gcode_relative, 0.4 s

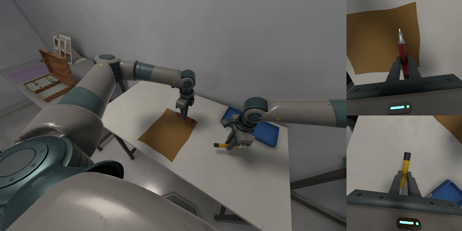R 497 -91 931, 0 -1 -100, 92 39 -1, 19. L 574 193 927, 1 0 -100, 100 -8 1, 23. Base. Head 27 49. Camera 126 36 1476, 58 30 -75, 46 -89 0

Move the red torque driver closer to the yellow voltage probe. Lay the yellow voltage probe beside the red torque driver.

T1 G91 G1 X8.8 Y75.6 Z-3.4 A-0.1 B-0.1 C-22.7 S0.0
T2 G91 G1 X-60.7 Y34.2 Z-22.6 A-0.4 B-0.1 C-0.6 S13.1
